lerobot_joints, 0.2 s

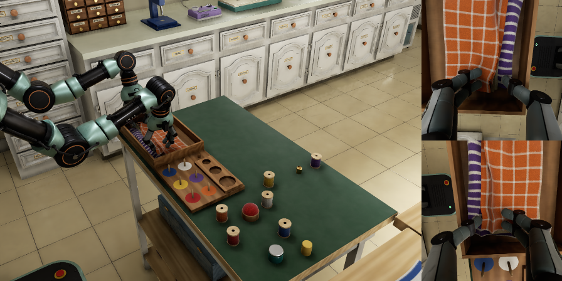R joints 32 -12 75 3 -106 8, 576 -98 54, 0 22 -97, 100 -1 0, 32, tips 0 -25 145, 12 24 147, -12 24 147. L joints 34 -12 73 4 -105 8, 581 85 53, 0 -25 -97, -100 1 0, 32, tips 0 25 146, 12 -24 146, -12 -24 147. Torso joints 734. Base. Camera 122 -1151 827, 44 70 -56, 84 -55 -2
{"right_j1.pos": 32.5, "right_j2.pos": -11.8, "right_j3.pos": 75.2, "right_j4.pos": 3.0, "right_j5.pos": -106.5, "right_j6.pos": 7.7, "right_grip.pos": 25, "right_thumb_x.pos": 0.0, "right_thumb_y.pos": -25.2, "right_thumb_z.pos": 145.4, "right_index_x.pos": 11.5, "right_index_y.pos": 24.1, "right_index_z.pos": 146.8, "right_middle_x.pos": -11.5, "right_middle_y.pos": 23.6, "right_middle_z.pos": 146.8, "left_j1.pos": 33.7, "left_j2.pos": -12.4, "left_j3.pos": 72.6, "left_j4.pos": 4.0, "left_j5.pos": -105.1, "left_j6.pos": 7.5, "left_grip.pos": 25, "left_thumb_x.pos": 0.0, "left_thumb_y.pos": 25.0, "left_thumb_z.pos": 145.8, "left_index_x.pos": 11.5, "left_index_y.pos": -24.2, "left_index_z.pos": 146.4, "left_middle_x.pos": -11.5, "left_middle_y.pos": -23.7, "left_middle_z.pos": 146.6, "t1.pos": 734.2, "forward.pos": 0.0, "left.pos": 0.0, "turn_left.pos": 0.0}

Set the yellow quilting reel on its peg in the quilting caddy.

{"right_j1.pos": 32.2, "right_j2.pos": -11.8, "right_j3.pos": 75.1, "right_j4.pos": 2.9, "right_j5.pos": -106.1, "right_j6.pos": 7.6, "right_grip.pos": 26, "right_thumb_x.pos": 0.0, "right_thumb_y.pos": -25.3, "right_thumb_z.pos": 145.4, "right_index_x.pos": 11.5, "right_index_y.pos": 23.9, "right_index_z.pos": 147.1, "right_middle_x.pos": -11.5, "right_middle_y.pos": 24.0, "right_middle_z.pos": 146.9, "left_j1.pos": 33.4, "left_j2.pos": -12.4, "left_j3.pos": 72.5, "left_j4.pos": 4.0, "left_j5.pos": -104.7, "left_j6.pos": 7.4, "left_grip.pos": 25, "left_thumb_x.pos": 0.0, "left_thumb_y.pos": 24.8, "left_thumb_z.pos": 145.8, "left_index_x.pos": 11.5, "left_index_y.pos": -25.0, "left_index_z.pos": 146.8, "left_middle_x.pos": -11.5, "left_middle_y.pos": -23.6, "left_middle_z.pos": 146.7, "t1.pos": 747.2, "forward.pos": -0.1, "left.pos": 0.0, "turn_left.pos": 0.0}
